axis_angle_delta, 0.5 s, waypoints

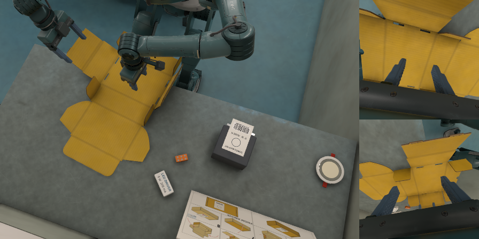R 416 -159 162, 0 41 -91, -100 -1 0, 90. L 419 78 113, 1 0 -100, 100 -5 1, 56. Base. Camera 802 394 1080, -30 -13 -95, -39 92 0

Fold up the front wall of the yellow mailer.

right position: 0.0 0.0 0.0; rotation: 0.99 -0.08 0.11 0.8
left position: -0.1 -1.4 -9.4; rotation: -0.12 0.16 -0.98 0.4
base: 0.0 0.0 0.0
